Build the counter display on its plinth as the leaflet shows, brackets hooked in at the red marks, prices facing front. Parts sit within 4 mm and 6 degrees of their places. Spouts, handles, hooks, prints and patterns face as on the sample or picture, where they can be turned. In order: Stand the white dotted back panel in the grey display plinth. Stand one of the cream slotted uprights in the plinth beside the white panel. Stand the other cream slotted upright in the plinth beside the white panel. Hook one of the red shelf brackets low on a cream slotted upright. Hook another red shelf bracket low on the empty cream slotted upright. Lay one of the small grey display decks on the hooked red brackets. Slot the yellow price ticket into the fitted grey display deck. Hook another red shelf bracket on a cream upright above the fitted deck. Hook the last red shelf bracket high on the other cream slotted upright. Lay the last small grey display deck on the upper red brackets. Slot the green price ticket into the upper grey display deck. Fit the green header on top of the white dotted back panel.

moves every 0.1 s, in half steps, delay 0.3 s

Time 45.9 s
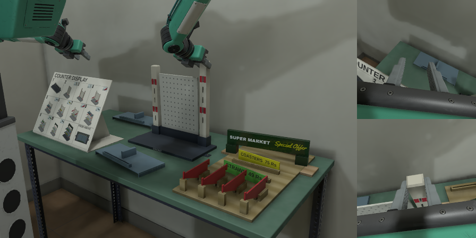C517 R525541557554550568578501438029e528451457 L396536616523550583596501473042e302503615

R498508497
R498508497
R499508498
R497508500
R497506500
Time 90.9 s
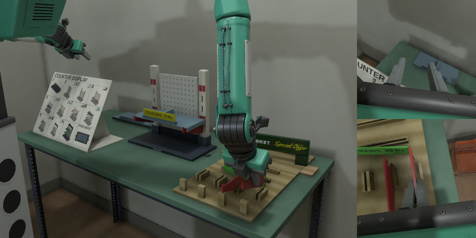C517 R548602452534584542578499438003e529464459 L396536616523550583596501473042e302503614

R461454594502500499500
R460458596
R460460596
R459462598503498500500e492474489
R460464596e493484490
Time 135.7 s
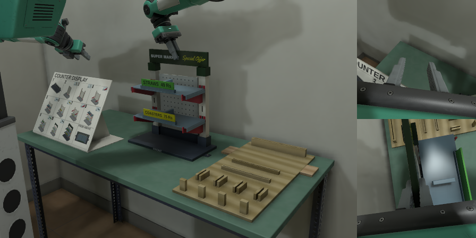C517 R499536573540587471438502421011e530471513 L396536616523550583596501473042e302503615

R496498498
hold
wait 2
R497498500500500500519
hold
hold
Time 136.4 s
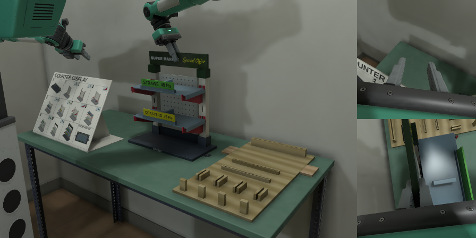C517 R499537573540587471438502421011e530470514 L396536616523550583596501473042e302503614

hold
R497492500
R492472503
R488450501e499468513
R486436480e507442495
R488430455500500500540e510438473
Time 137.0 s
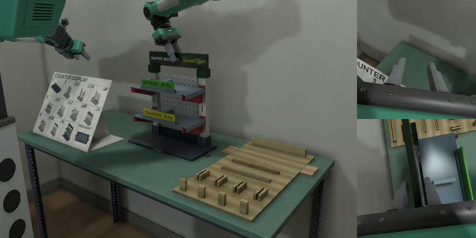C517 R499536573540587470438502421030e530469514 L396536616523550583596501473042e302503614

R491442428500500500540e513460449
R492456413500500500540e510482431
R494468411498500501523e510494427
R494470419e506496432
R496476435e504496443
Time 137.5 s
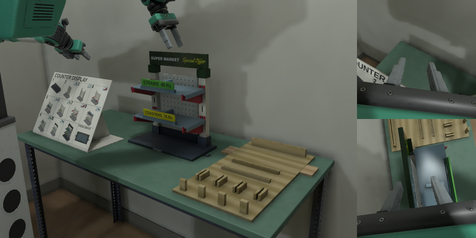C517 R497521563540587471439502421070e532458504 L395536616523550583596501473042e302503615

R497482451499502498500
R496490471
hold
hold
hold
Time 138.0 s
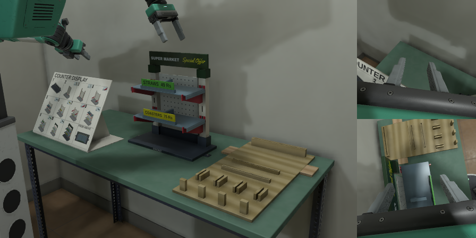C517 R497515546540587471438502421088e533457490 L396536616523550583596501473042e302503614

hold
hold
hold
hold
hold
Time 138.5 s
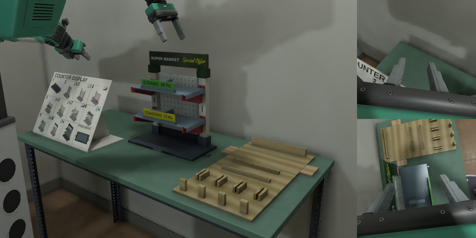C517 R497515546540587470438502421088e533457490 L396536616523550583596501473042e302503614

hold
hold
hold
hold
hold
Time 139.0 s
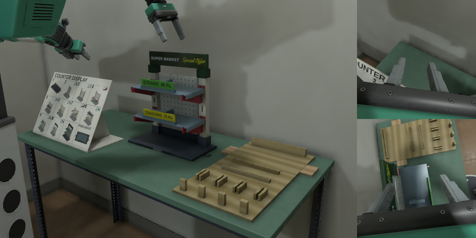C517 R497515546540587470438502421088e533457490 L396536616523550583596501473042e302503614

done
